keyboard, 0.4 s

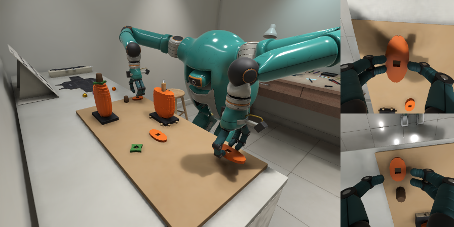R -180 362 974, 1 100 0, 58 0 -81, 51, tips 0 -35 132, 12 33 133, -12 34 133. L 175 341 446, -1 100 -1, -78 -1 -63, 40, tips 0 29 130, 12 -29 131, -12 -29 131. Base. Camera 1206, 1 44 90, 100 -1 0

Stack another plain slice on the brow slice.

L> a49 r61 w74 x15
